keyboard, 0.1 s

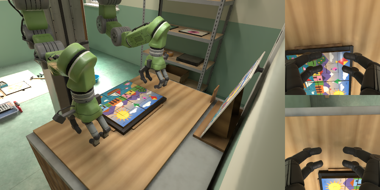R -149 420 387, 0 100 0, -79 0 62, 48, tips 18 -32 130, 18 32 130, -18 32 130, -18 -32 130. L 70 396 693, -1 100 0, 72 0 -70, 48, tips 18 32 130, 18 -32 130, -18 -32 130, -18 32 130. Base. Camera 1323, 3 55 83, 100 -5 0

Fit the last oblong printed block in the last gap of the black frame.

L> d22 r6 w16 e1
